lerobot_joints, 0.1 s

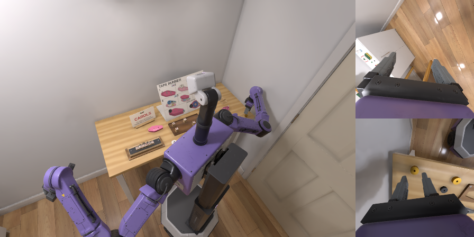R joints 116 143 78 89 -72 -115 -15, 64 -725 54, -1 0 -100, -2 100 0, 38. L joints 144 111 71 116 -57 -145 166, 359 589 285, 26 31 -91, -88 -32 -36, 94. Torso joints 752. Base. Camera -181 445 1142, 42 -50 -76, -73 -68 4
{"right_j1.pos": 115.7, "right_j2.pos": 142.7, "right_j3.pos": 78.1, "right_j4.pos": 89.2, "right_j5.pos": -72.1, "right_j6.pos": -115.5, "right_j7.pos": -14.6, "right_grip.pos": 40, "left_j1.pos": 144.1, "left_j2.pos": 111.1, "left_j3.pos": 70.6, "left_j4.pos": 115.5, "left_j5.pos": -56.7, "left_j6.pos": -144.6, "left_j7.pos": 166.1, "left_grip.pos": 100, "t1.pos": 752.5, "forward.pos": 0.0, "left.pos": 0.0, "turn_left.pos": 0.0}

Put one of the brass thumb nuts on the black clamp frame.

{"right_j1.pos": 118.6, "right_j2.pos": 144.3, "right_j3.pos": 75.3, "right_j4.pos": 87.8, "right_j5.pos": -76.4, "right_j6.pos": -112.4, "right_j7.pos": -18.1, "right_grip.pos": 40, "left_j1.pos": 144.1, "left_j2.pos": 111.0, "left_j3.pos": 70.6, "left_j4.pos": 115.5, "left_j5.pos": -56.7, "left_j6.pos": -144.6, "left_j7.pos": 166.2, "left_grip.pos": 100, "t1.pos": 752.1, "forward.pos": -0.1, "left.pos": 0.0, "turn_left.pos": 0.0}
